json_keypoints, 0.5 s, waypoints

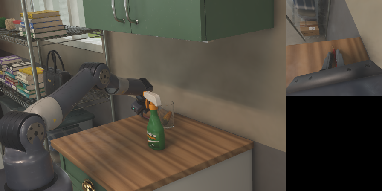R 745 396 26, 32 59 -74, 92 0 40, 15. Camera -237 -1163 649, 51 81 -28, 83 -55 -8
{"arm": {"points": [706.8, 325.1, 115.3, 728.9, 395.9, 19.3, 761.1, 396.0, 33.2]}}

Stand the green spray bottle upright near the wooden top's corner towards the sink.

{"arm": {"points": [694.8, 330.0, 146.5, 716.9, 400.9, 50.6, 749.1, 401.0, 64.5]}}
